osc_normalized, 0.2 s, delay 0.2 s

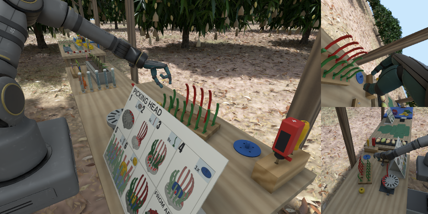R 559 147 236, 21 -40 -89, 90 -27 33, 14, tips 13 20 105, 12 58 106, 6 36 62. Base. Camera 209 -437 479, 43 78 -46, 87 -49 0

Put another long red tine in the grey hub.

[0.271, -0.012, 0.077, 0.127, -0.002, 0.295, 0.63, 0.000, 0.000, 0.000, 0.000, 0.000, 0.000, 0.000, 0.000, 0.000, 0.000, 0.000, 0.000]
